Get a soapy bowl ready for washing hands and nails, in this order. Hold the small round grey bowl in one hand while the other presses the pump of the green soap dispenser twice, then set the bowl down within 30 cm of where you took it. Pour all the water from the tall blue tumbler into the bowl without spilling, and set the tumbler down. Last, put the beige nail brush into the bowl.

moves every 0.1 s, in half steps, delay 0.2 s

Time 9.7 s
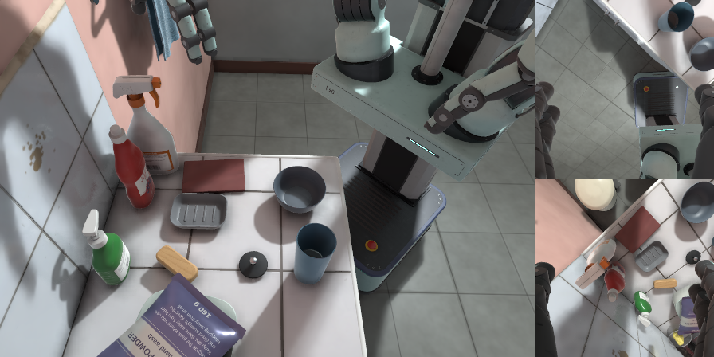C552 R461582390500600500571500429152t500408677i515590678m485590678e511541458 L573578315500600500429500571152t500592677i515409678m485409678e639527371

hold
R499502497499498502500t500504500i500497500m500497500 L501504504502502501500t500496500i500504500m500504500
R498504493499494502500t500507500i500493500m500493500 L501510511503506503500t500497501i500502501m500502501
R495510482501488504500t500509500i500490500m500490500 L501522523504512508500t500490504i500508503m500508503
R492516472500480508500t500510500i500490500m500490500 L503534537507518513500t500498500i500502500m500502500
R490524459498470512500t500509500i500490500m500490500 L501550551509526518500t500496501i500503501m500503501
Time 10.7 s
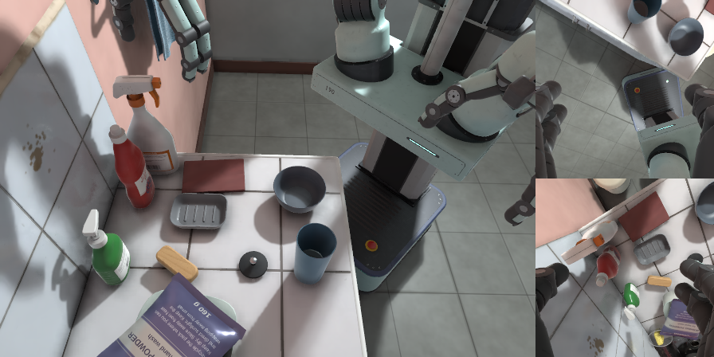C552 R458589380490599498586507449123t500425677i515570678m485570678e511543454 L572591328486599509449485585137t500579680i515419681m485419681e650525376

R478544428497448524500t500508500i500495500m500495500 L469584561506540535500
R478546428497448524500i500499500m500499500 L464584556505540539500
R478544430497448524500t500502501i500494500m500494500 L461586553504540541500
R479542433495450522500t500498500i500498500m500498500 L460584548503538539500
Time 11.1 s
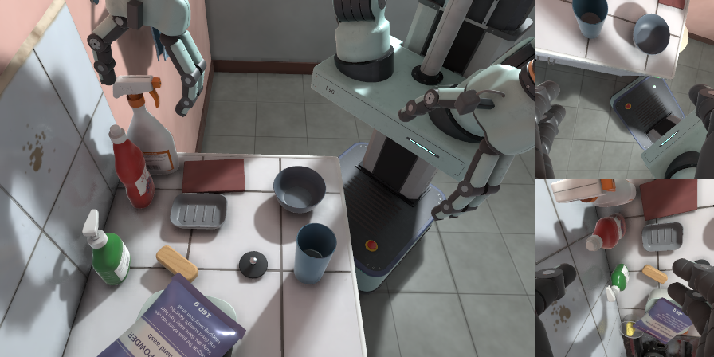C552 R453599363475596489596524488106t500435677i515563678m485563678e510546449 L564610343465591522485472595149t500587677i515415679m485415679e658525380

R478542435496452520500t500501500 L459580546501534536500
R479538439496454520500i500499500m500499500 L460574542502532534500
R481534446496458520500t500510500i500493500m500493500 L459572538502532534500
R484530451497462518500t500503500i500501500m500501500 L456572535501532536500
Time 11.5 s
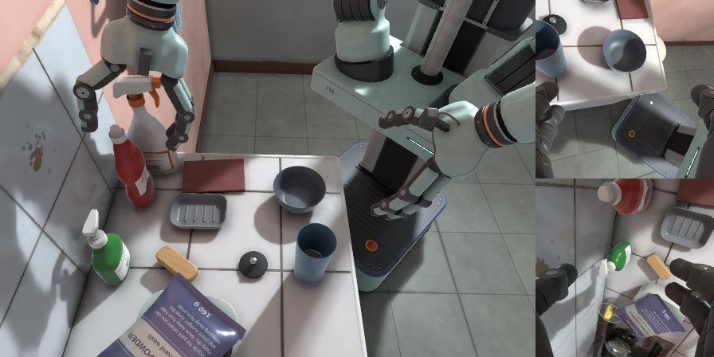C552 R449608349468592477591537521102t500435677i515560678m485560678e507550446 L555627353450579534517471594150t500587677i515415679m485415679e653526374

R486526458498468514500i500502500m500502500 L452572533500530535500
R487524467498474512500 L447574530500528535500
R489516476498482508500 L442572526499526537500
R495512484498488506500i500501500m500501500 L437572522496524539500
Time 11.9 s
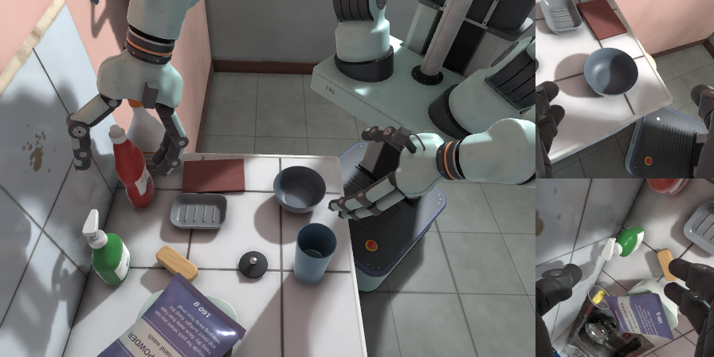C552 R446613340465588468579547540099t500439677i515560678m485560678e504554444 L545642360441566546544479587150t500587677i515415679m485415679e642534360

R497506489499492504500 L438566519495522536500
L443558514496518532500
L453544509499514525500
L467528505499508516500
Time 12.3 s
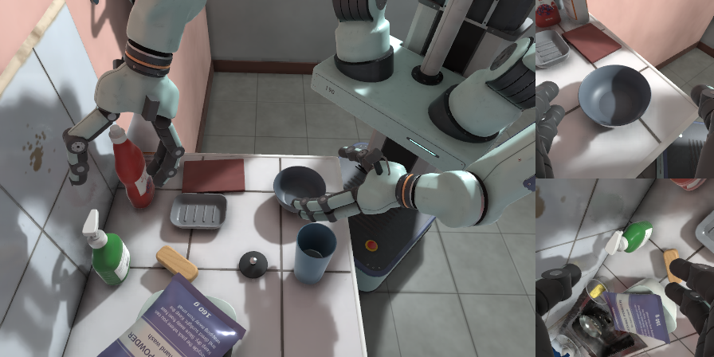C552 R446615337464587465575549545099t500438677i515560678m485560678e503555444 L532655365434552555561494579150t500587677i515415679m485415679e632549341

L481514500499504510500
hold
hold
hold
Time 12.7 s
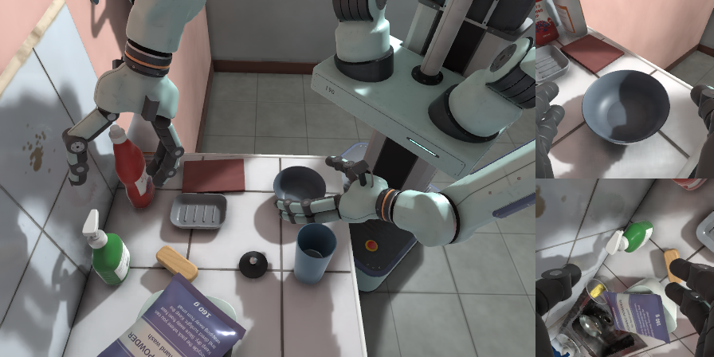C552 R446615337464587465575549545099t500438677i515560678m485560678e503555444 L528659365433547557565500576150t500587677i515415679m485415679e629556336

L494512506t500496500i500502499m500502499
L485526514t500492500i500506499m500506499
L477536520t500490500i500508500m500508500
L476540522t500490500i500510500m500510500
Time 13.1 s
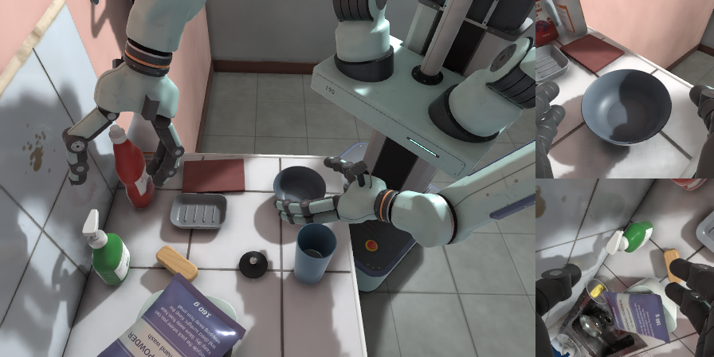C552 R446615337464587465575549545099t500438677i515560678m485560678e503555444 L526661366433547557565500576142t500583677i515418678m485418678e627559334

L477538520t500493500i500510500m500510500
L483530516t500494500i500511500m500511500
L489516509t500495500i500511500m500511500
L497506503t500494500i500511500m500511500
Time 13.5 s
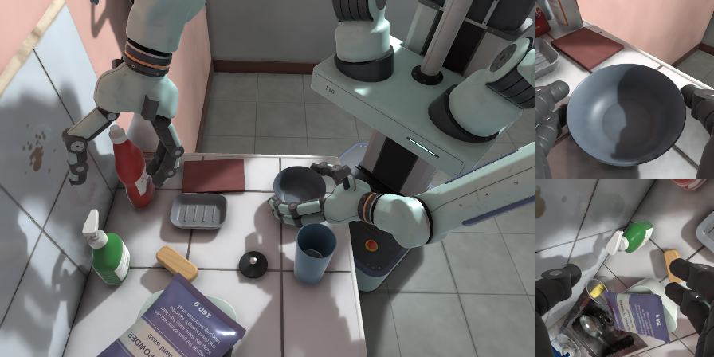C552 R445615337464587465575549545099t500438677i515560678m485560678e503555444 L522668370433547557565499576122t500573677i515429678m485429678e623564331

Lt500493500i500511500m500511500
Lt500492500i500505500m500505500
Lt500503500i500501500m500501500
Lt500501500i500504500m500501500
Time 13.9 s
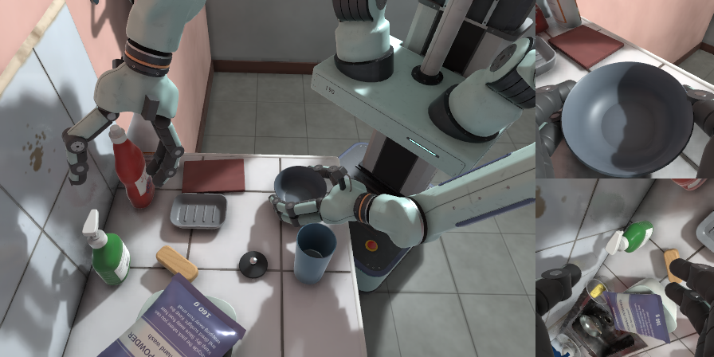C552 R446615337464587465575549545099t500438677i515560678m485560678e503555444 L521670371433547557565500576102t500566677i515439678m485443678e622566330

Lt500497500i500507500m500504500
Lt500492501i500508500m500506500
Lm500505500
Lt500490501i500511501m500508500
Li500512500
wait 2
R497510497 L500486500
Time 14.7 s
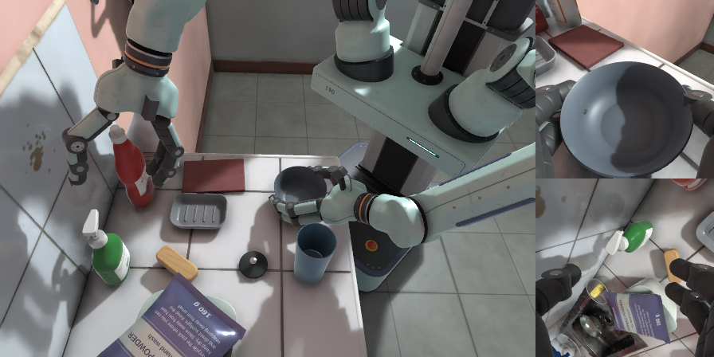C552 R445615337464587465575549545099t500438677i515560678m485560678e503555444 L521670371433547557565500576102t500566677i515440678m485444678e622566330

R494526494 L500472500
R486552490 L501452498
R483570486 L505434497500498500500
R481578486500498500500 L509418490
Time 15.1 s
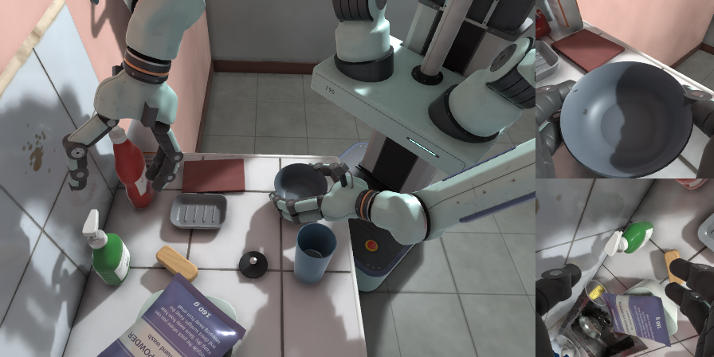C552 R444620336464587465575549545099t500438677i515560678m485560678e502558442 L521664370433547557565500576102t500566677i515440678m485444678e623562333

R485570487 L515410484500498500500
R492554491 L523404474500496500500
R497538497 L528400471500494500500
R500516500 L531398468500494500500
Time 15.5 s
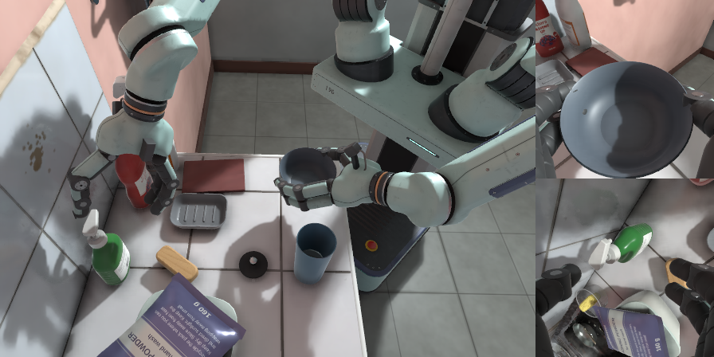C552 R441635333465587465575549546099t500438677i515560678m485560678e499564439 L524646367431547555562500578102t500566677i515440678m485444678e631548343

L529398467500494500500
R500500500 L521400460500494500500
L508402454500492500500
L487410446500488500500
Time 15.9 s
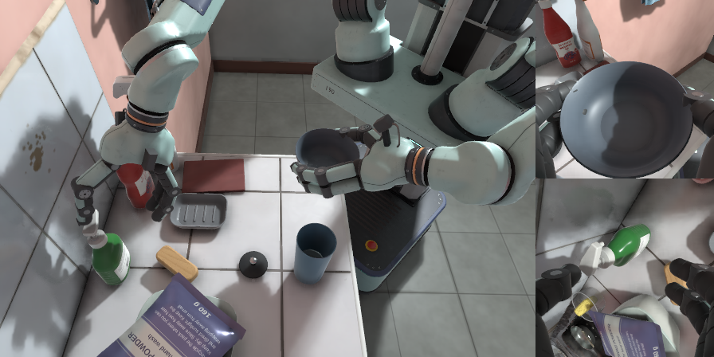C552 R441637333465587465574549546099t500438677i515560678m485560678e499565439 L530625360429548551558500581102t500566677i515440678m485444678e642536356

L469420438500486500500
L447440434500484500500
L431456431500482500500
L421470432500482500500
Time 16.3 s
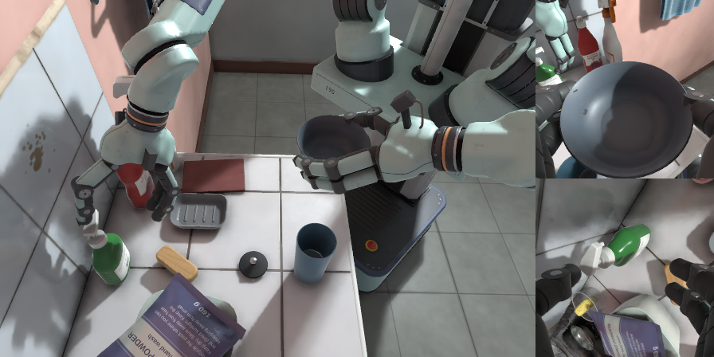C552 R441637333465587465574549546099t500438677i515560678m485560678e499565439 L525608347424549544550500587102t500566677i515440678m485444678e644533360

L416478432499482502500
L414486434499482502500
L411492435499480502500
L408504438499482502500
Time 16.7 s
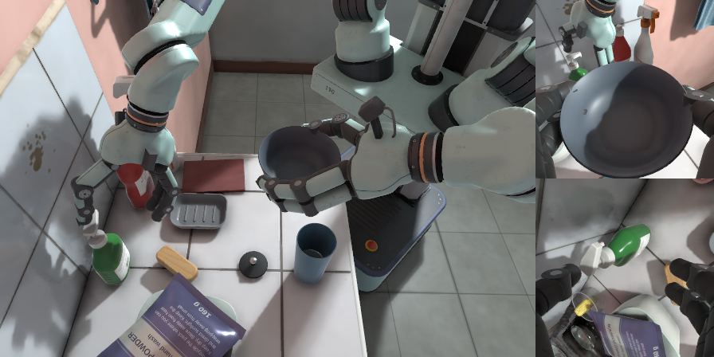C552 R441637333465587465574549546099t500438677i515560678m485560678e499565439 L508603332420549535539500592102t500566677i515440678m485444678e633538354

L406516444499482502500
L406532452497484501500
L409546464497486501500
L413560471499490502500
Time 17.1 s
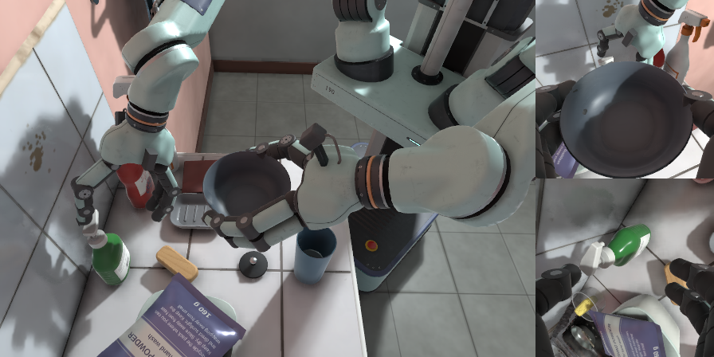C552 R441637333465587465574549546099t500438677i515560678m485560678e499565439 L492604320417548526530500595102t500566677i515440678m485444678e623544350

L417570479499492502500
L420576482499492502500
L421576486499492502500
L420578488499492502500
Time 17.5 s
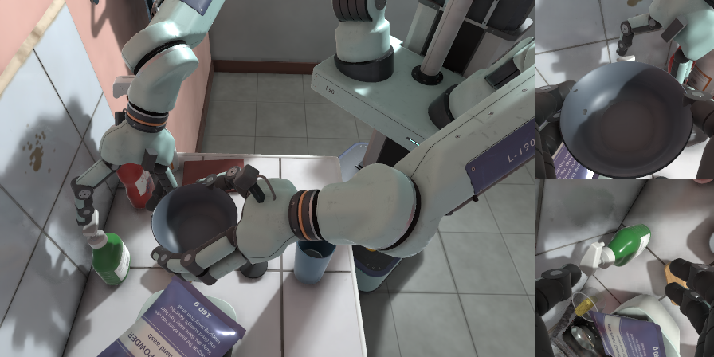C552 R441637333465587465574549546099t500438677i515560678m485560678e499565439 L472618314415548521524500597102t500566677i515440678m485444678e603558344

L421578486499492502500
L426574488
L436566491499494502500
L454548492
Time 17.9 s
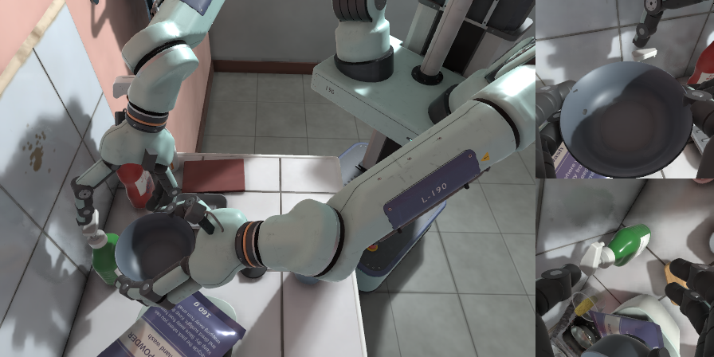C552 R441637333465587465574549546099t500438677i515560678m485560678e499565439 L456634310414548517520500598102t500566677i515440678m485444678e588574342

L470532495498496499500
L486514498
L496506501
L500500500499498502500
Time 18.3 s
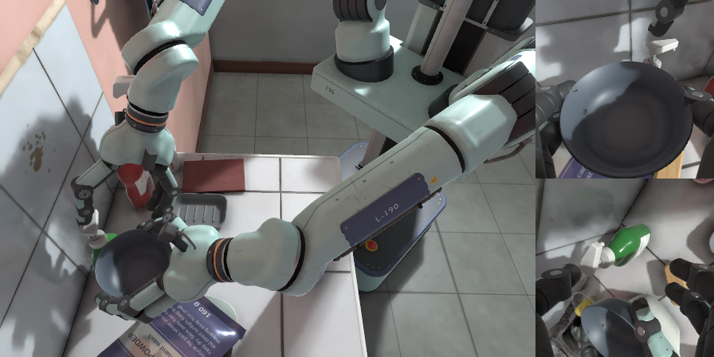C552 R441637333465587465574549546099t500438677i515560678m485560678e499565439 L449641309414548515518500598102t500566677i515440678m485444678e582582343

hold
L500500500
hold
L496504499
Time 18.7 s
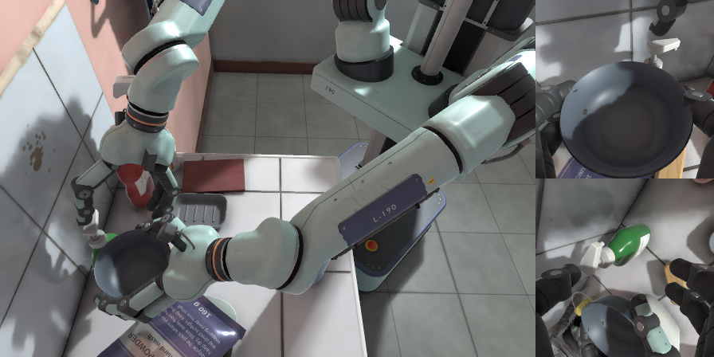C552 R441637333465587465574549546099t500438677i515560678m485560678e499565439 L448641309413548514517501599102t500566677i515440678m485444678e582582343

R500502500 L486510498
R500504500 L471520497
R500506500e492506504 L458530495
R500506500 L456530495498500499500
R500506500 L464526495
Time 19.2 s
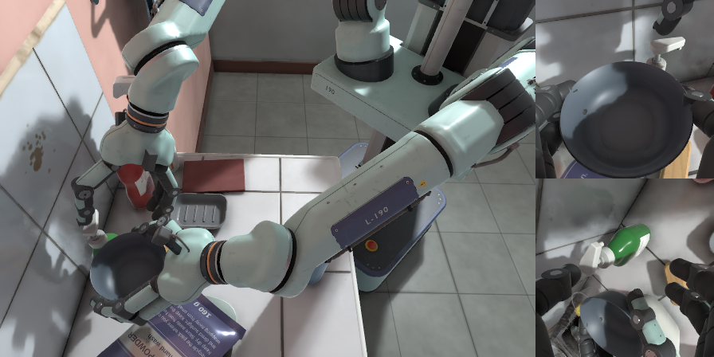C552 R441638333465587465574549546099t500438677i515560678m485560678e499565439 L446643308413548515517501599102t500566677i515440678m485444678e579586344

R500504500 L472518496
R500504500 L480514496
R500510500 L486510498500500500500
R499516502
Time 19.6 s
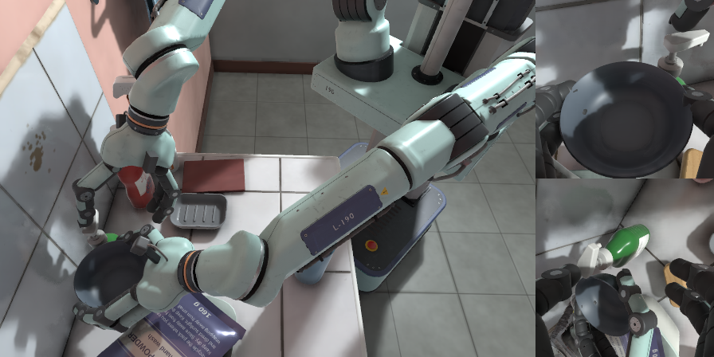C552 R441639333465587465574549546099t500438677i515560678m485560678e497566439 L437649307414548514517501599102t500566677i515440678m485444678e569603348

R501520503
R502524501
R500526500
R500526500
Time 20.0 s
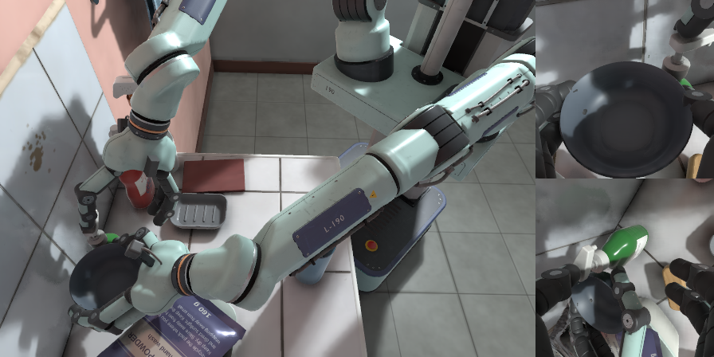C552 R441642333465587465574549545100t500438677i515560678m485560678e497566439 L436650307414548515517501598102t500566677i515440678m485444678e568606349

R499524502
Rt500505501
hold
Rt500508501
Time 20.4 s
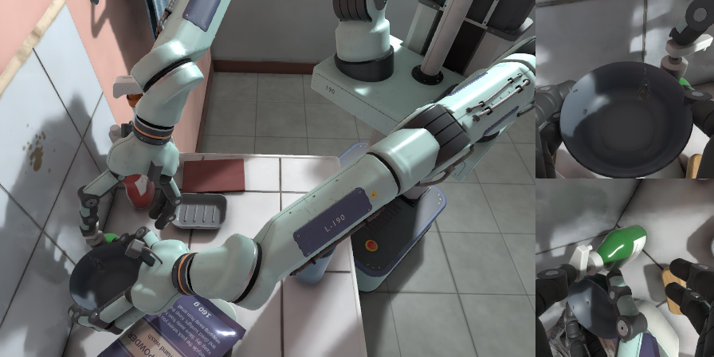C552 R441644333463586464574551545104t500433676i515560678m485560678e497566440 L436650307414548515517501598102t500566677i515440678m485444678e568606349

Rt500509501 L498500499
Rt500509501
Rt500509501
R500516500t500509501
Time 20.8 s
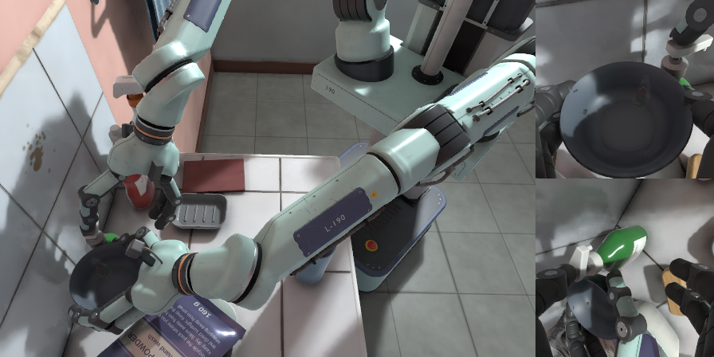C552 R441644333463585463573551545104t500434676i515560678m485560678e497566440 L436650307414548515517501599102t500566677i515440678m485444678e568606349

Rt500509501
Rt500509501
L499502497
Rt500509501
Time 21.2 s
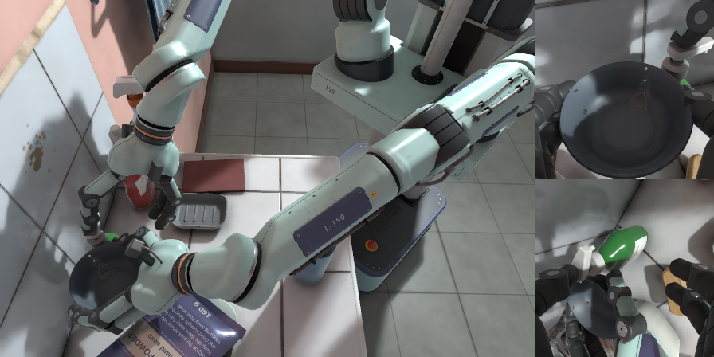C552 R441644333463585463573551545101t500437676i515560678m485560678e497566440 L436649307414548515517501599102t500566677i515440678m485444678e568606349

hold
L498502499
Rt500509501
hold
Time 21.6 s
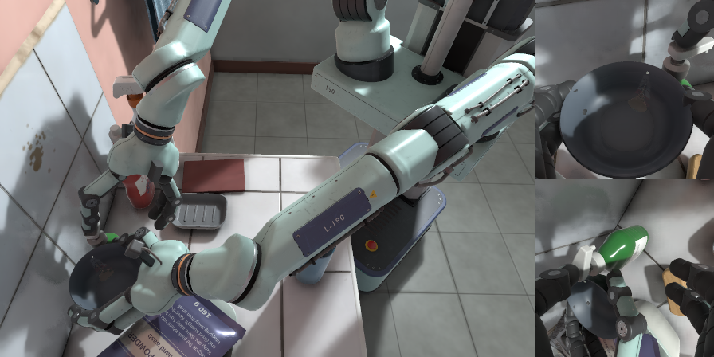C552 R441644333463585463573551545100t500437676i515560678m485560678e497566440 L436650307414548515517501599102t500566677i515440678m485444678e567607349

hold
hold
hold
Rt500509501
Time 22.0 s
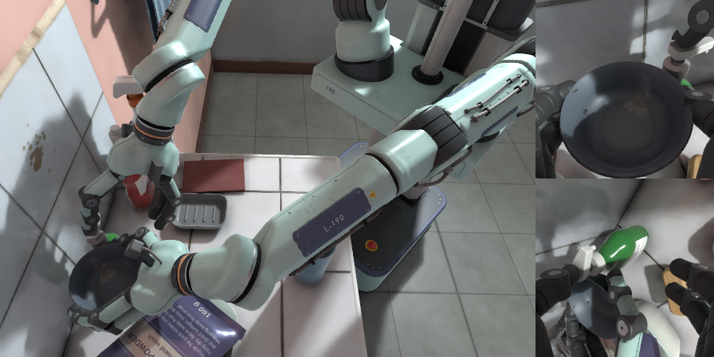C552 R441644333463585463573551545100t500438677i515560678m485560678e497566440 L436650307414548515517501599102t500566677i515440678m485444678e567607349

hold
hold
hold
R501522503
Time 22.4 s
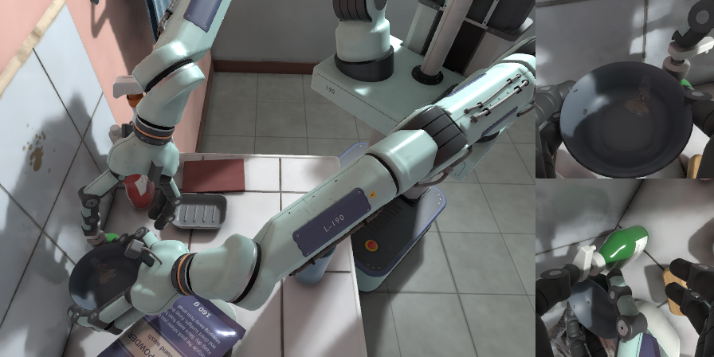C552 R441644333463585463573551545100t500438677i515560678m485560678e497566440 L436650307414548515517501599102t500566677i515440678m485444678e567607349

R501526503
R501526503
hold
hold
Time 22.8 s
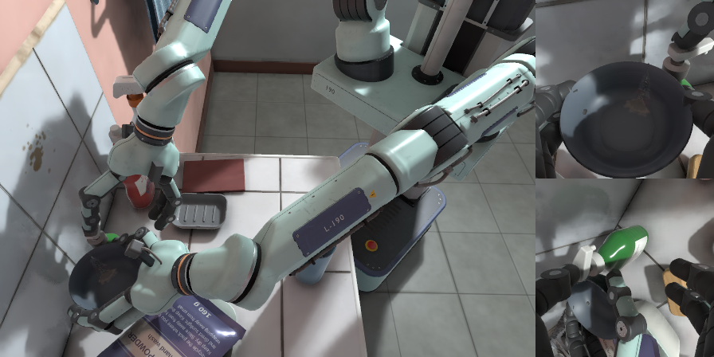C552 R441645333462585463573552545100t500438677i515560678m485560678e497566440 L436650307414548515517501599102t500566677i515440678m485444678e567607349

hold
Rt500510501
hold
hold
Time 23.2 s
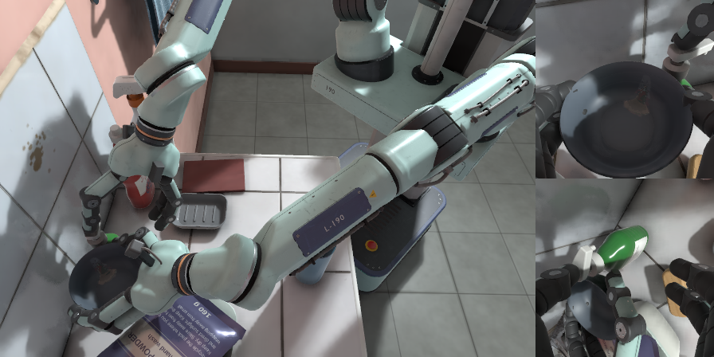C552 R441645333462585463573552544100t500437677i515560678m485560678e497566440 L436650307414548515517501599102t500566677i515440678m485444678e567607349

hold
hold
hold
R500514500
